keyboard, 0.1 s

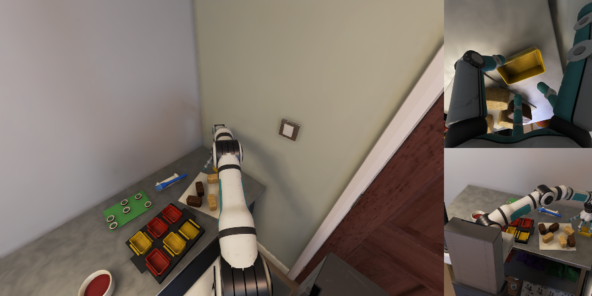R -13 801 849, 0 100 0, 81 0 -59, 80, tips 0 -48 146, 113 -36 129, 28 39 146, -28 39 146, -113 -36 129. Base. Camera 866, 0 62 78, 100 0 0

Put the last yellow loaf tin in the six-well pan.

> a1 f10 s1 x1
